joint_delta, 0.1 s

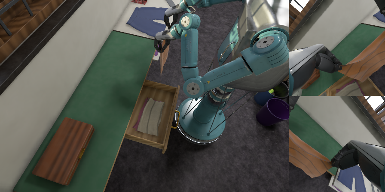R joints 61 21 -56 119 29 -110 65, 463 -72 1063, 0 0 -100, 100 1 0, 0, tips 13 38 125, 22 45 124, 4 48 126. L joints 45 19 -34 124 19 -115 43, 461 132 1063, 0 0 -100, -100 -1 0, 0, tips 13 -39 125, 19 -48 125, 4 -46 125. Torso joints 372. Base. Camera 372 829 1696, 12 -52 -85, -96 -29 4

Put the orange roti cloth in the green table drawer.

R501499500499500499500500t504521492i497490495m501493496 L500500501500501500500500t504479492i500513495m501506497 B499558500
